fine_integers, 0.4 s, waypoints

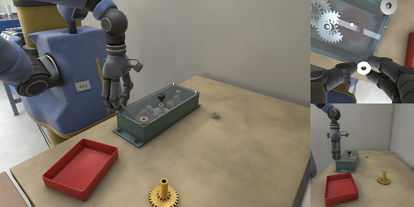R 478 -98 926, 0 -1 -100, 29 -96 1, 16, tips 0 -20 176, 15 19 178, -15 19 178. Base. Camera 1000 -501 1283, -58 65 -48, 74 67 0
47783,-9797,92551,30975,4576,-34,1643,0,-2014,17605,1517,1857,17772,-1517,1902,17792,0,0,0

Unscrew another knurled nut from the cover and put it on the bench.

47594,-9995,92558,26888,16200,-18,160,0,-1042,17265,1517,1069,17485,-1517,1076,17513,9,-8,-3
